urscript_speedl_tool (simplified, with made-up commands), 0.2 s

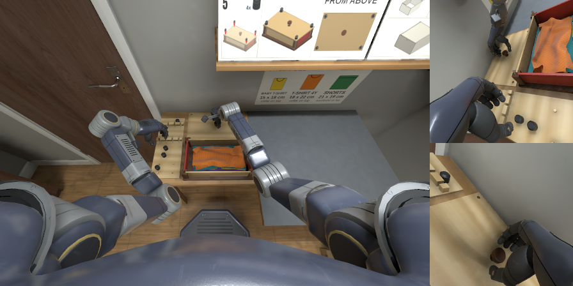R 10 688 524, 0 100 0, -33 0 94, 43, tips 15 19 124, 21 76 125, 4 77 125, -13 77 122, -27 78 109. L -249 596 359, 0 100 0, -72 0 -70, 40, tips 15 -20 125, 21 -74 125, 4 -74 125, -13 -75 122, -28 -77 109. Base. Head 0 60. Camera 724, 0 87 50, 100 0 0

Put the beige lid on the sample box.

right: speedl(in_tool([0.004, -0.002, 0.011, 0.00, 0.00, 0.00]), a=5)
right: rq_move(142)
right: set_thumb([0.000, -0.027, 0.001])
right: set_index([0.000, 0.005, 0.000])
right: set_middle([0.000, 0.000, 0.000])
right: set_ring([0.000, 0.000, 0.000])
right: set_little([0.000, 0.000, 0.000])
left: speedl(in_tool([0.000, 0.000, 0.000, 0.00, 0.00, 0.00]), a=5)
left: rq_move(149)
left: set_thumb([0.000, 0.000, 0.000])
left: set_index([0.000, 0.000, 0.000])
left: set_middle([0.000, 0.000, 0.000])
left: set_ring([0.000, 0.000, 0.000])
left: set_little([0.000, 0.000, 0.000])
set_base([0.000, 0.000, 0.00])
set_head([0.00, 0.00])
